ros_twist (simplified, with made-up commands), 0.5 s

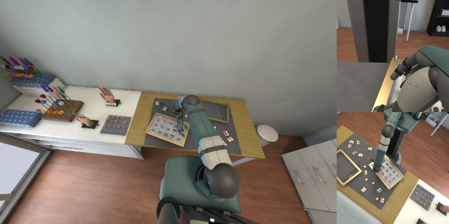R 428 78 60, -21 -56 -80, -93 36 0, 35, tips 15 12 124, 15 82 126, 6 43 74. Base. Camera 11 182 967, 56 6 -83, 11 -99 0

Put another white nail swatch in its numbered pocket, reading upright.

twist: {linear: {x: -0.083, y: -0.253, z: -0.001}, angular: {x: -0.07, y: 0.05, z: -0.74}}
gripper: {position: 0.036}
thumb: {thumb_x: 0.000, thumb_y: 0.000, thumb_z: 0.000}
index: {index_x: 0.000, index_y: 0.000, index_z: 0.000}
middle: {middle_x: 0.000, middle_y: 0.000, middle_z: 0.000}
cmd_vel: {linear: {x: 0.000, y: 0.000}, angular: {z: 0.000}}
